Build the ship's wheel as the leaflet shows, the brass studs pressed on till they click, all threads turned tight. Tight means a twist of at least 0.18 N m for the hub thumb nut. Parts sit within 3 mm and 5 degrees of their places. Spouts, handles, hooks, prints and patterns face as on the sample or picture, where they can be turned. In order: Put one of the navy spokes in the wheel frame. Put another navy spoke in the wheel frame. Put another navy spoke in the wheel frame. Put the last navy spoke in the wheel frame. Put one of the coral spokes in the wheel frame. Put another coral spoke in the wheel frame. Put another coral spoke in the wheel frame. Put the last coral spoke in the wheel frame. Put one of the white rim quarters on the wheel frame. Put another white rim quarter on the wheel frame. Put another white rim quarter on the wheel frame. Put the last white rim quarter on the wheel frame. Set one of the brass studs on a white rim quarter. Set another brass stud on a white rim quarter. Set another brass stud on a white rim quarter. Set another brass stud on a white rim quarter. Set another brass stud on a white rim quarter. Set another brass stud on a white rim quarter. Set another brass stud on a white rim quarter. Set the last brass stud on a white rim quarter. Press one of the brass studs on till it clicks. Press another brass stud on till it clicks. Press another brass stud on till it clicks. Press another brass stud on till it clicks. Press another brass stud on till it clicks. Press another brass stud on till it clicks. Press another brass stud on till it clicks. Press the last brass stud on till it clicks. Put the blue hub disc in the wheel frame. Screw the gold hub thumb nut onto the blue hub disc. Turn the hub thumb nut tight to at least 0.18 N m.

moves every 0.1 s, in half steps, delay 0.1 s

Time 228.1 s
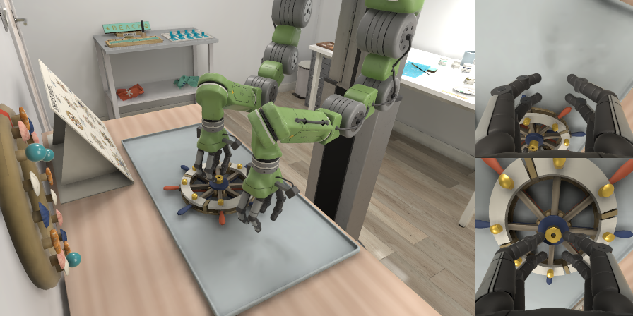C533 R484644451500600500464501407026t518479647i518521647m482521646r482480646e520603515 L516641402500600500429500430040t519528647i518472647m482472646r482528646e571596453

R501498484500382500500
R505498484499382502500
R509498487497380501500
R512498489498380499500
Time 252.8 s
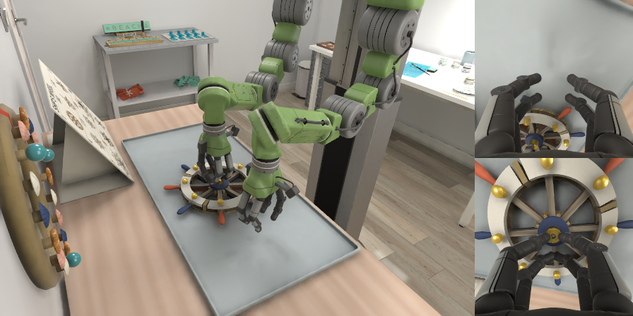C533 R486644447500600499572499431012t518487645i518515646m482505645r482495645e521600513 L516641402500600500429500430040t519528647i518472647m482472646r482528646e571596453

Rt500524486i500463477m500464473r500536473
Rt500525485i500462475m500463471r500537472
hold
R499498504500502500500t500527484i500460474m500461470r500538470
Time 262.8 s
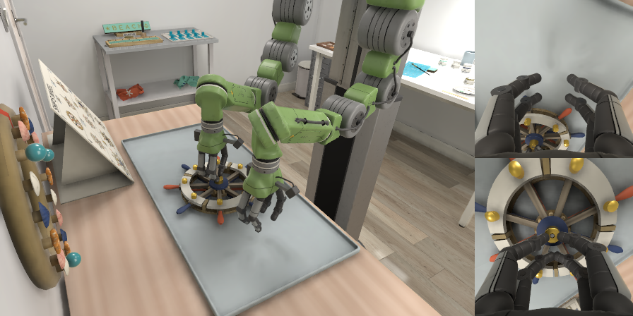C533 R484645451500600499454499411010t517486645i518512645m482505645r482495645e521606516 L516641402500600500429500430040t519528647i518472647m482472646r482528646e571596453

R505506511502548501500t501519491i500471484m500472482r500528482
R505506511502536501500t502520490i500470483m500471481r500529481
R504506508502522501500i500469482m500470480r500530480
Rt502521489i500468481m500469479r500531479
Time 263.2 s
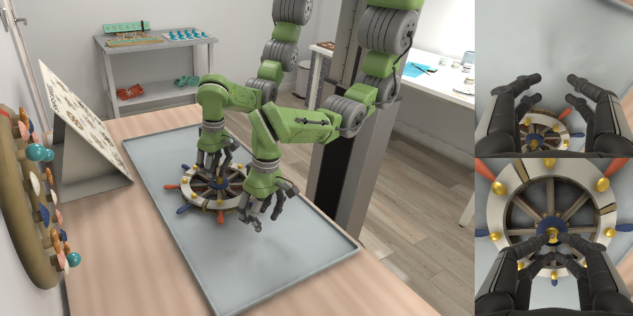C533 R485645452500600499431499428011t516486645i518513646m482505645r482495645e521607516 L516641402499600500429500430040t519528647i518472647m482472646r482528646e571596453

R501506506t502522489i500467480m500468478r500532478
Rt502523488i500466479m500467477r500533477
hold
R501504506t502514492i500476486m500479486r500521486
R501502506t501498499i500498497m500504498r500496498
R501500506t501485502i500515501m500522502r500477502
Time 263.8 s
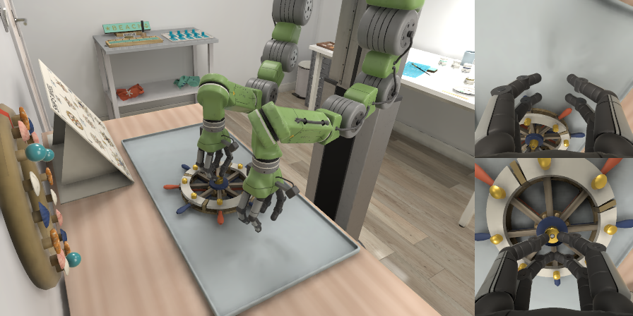C533 R485645452499600500430499429011t517486644i518513645m482506644r482495644e521607516 L516641402500600500429500430040t519528647i518472647m482472646r482528646e571596453

R501494506t501483502i500519501m500524502r500475502
R501482506t502482502i500518502
R502466504t501494501i500508501
R504446505t501500500
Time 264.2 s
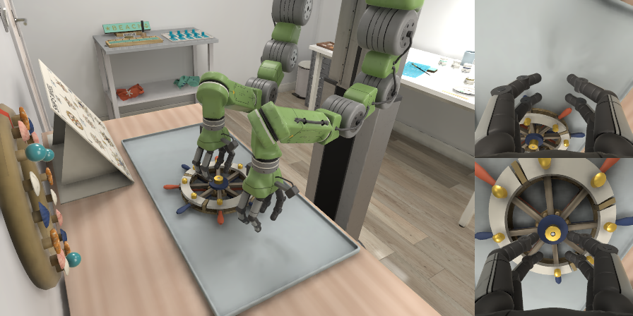C533 R485642453499600500429500429047t519468647i518531646m482529646r482471646e521606516 L516641402500600500429500430040t519528647i518472647m482472646r482528646e571596453

R508434513500498500500
R520442535500490500500i500499500
R532458557500484500500
R536476565500482500500
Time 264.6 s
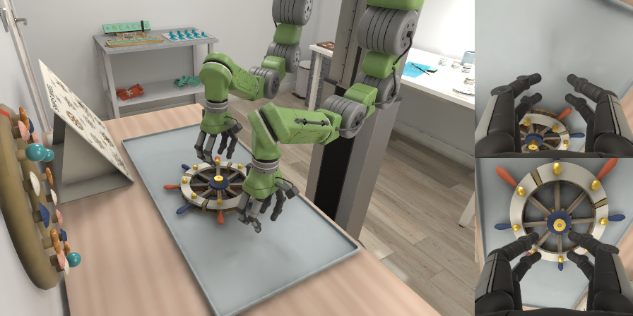C533 R489631459499600500434499425045t519470646i518530647m482530646r482470646e525596522 L516641401500600500429500430040t519528647i518472647m482472646r482528646e571596453

R533488560501484498500
R523498541501490498500
R512500522500494500500
hold
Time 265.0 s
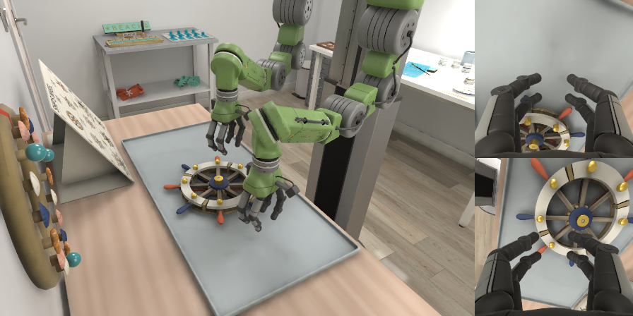C533 R494629468499600499440499420045t519470646i518530647m482530646r482470646e529595531 L516641402500600500429500430040t519528647i518472647m482472646r482528646e571596453

hold
hold
hold
hold
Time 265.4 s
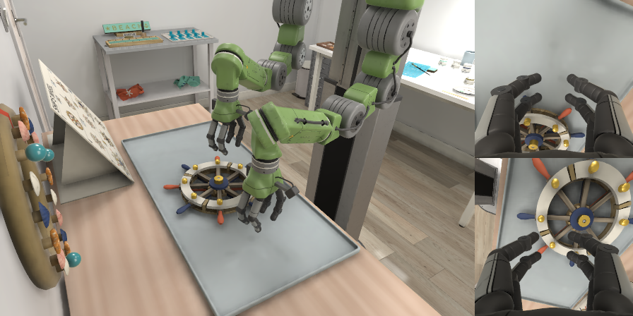C533 R494630468499600500440499420045t519470646i518530647m482530646r482470646e529595531 L516641402500600500429500430040t519528647i518472647m482472646r482528646e571596453

hold
hold
hold
hold
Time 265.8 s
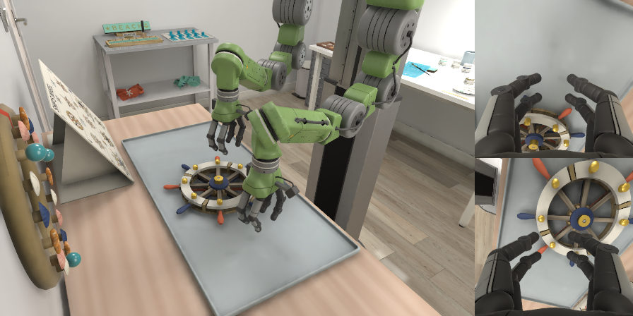C533 R494629468499600500440499420045t519470646i518530647m482530646r482470646e529595531 L516641402500600500429500430040t519528647i518472647m482472646r482528646e571596453

hold
hold
hold
hold
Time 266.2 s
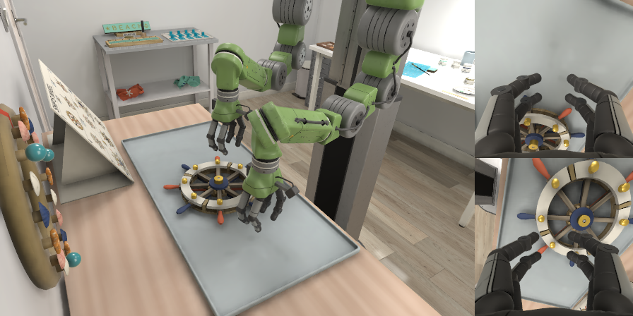C533 R494629468499600500440499420045t519470646i518530647m482530646r482470646e529595531 L516641402500600500429500430040t519528647i518472647m482472646r482528646e571596453

done
